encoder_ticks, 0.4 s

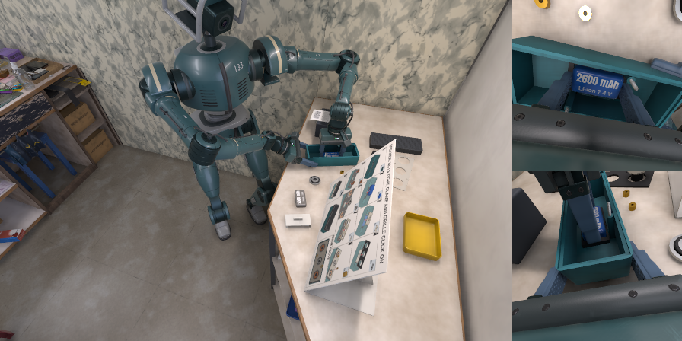R joints 80 -11 -121 97 -2 -43 -79, 329 267 17, 37 81 -46, 91 -41 0, 80. L joints 49 76 -61 121 77 -86 -161, 359 335 27, 0 0 -100, -41 -91 0, 69. Torso joints 341. Base. Camera 987 -227 830, -63 23 -74, 40 91 -6
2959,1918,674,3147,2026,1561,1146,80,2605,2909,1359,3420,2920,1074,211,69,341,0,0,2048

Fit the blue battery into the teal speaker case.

2955,1919,673,3144,2017,1565,1148,70,2604,2910,1359,3417,2920,1076,208,80,341,0,0,2048
